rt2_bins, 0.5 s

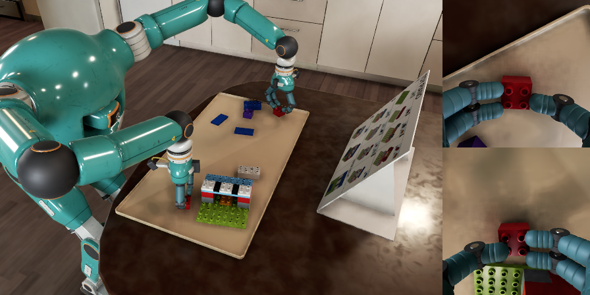R 457 -86 24, 1 0 -100, -38 93 0, 15, tips 0 -16 127, 12 16 128, -12 16 128. L 544 448 24, 0 0 -100, 89 -46 0, 24, tips 0 21 129, 12 -20 131, -12 -20 131. Base. Camera 832 -648 722, -34 71 -62, 90 43 0

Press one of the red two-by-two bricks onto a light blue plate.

0 128 127 131 127 128 125 205 128 126 129 128 130 129 128 130 129 128 128 128 128 128 128 206 128 128 128 128 128 128 128 128 128 128 128 128
